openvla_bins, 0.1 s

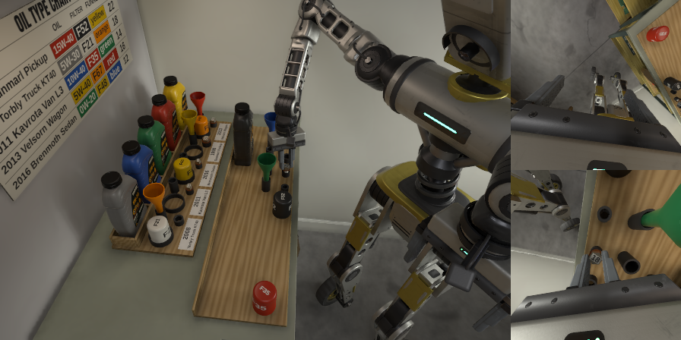R 103 -19 1108, 5 83 56, -95 21 -22, 22. L 276 169 485, 0 72 69, -50 -60 62, 110. Base. Camera 812, 0 -72 -69

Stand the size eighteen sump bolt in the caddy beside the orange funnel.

128 128 128 127 124 124 0 128 128 128 128 128 128 255 128 128 128
